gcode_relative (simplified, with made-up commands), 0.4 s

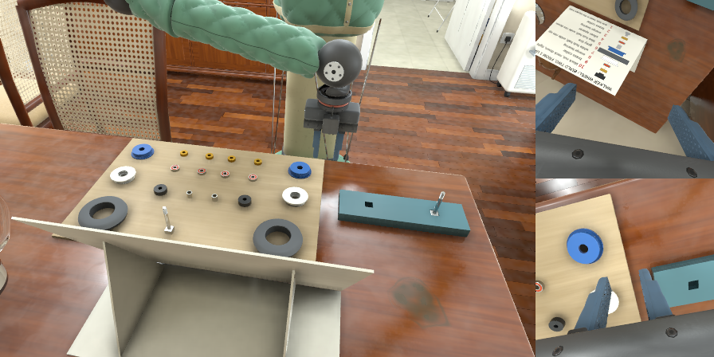R 735 -33 99, 0 0 -100, 10 99 0, 35. L 934 76 512, 30 -33 -90, 5 94 -33, 110. Camera 1414 -125 578, -77 -5 -64, -7 100 1

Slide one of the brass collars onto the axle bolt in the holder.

T1 G91 G1 X-34.6 Y-84.4 Z-19.5
T2 G91 G1 X-0.1 Y-0.3 Z0.1
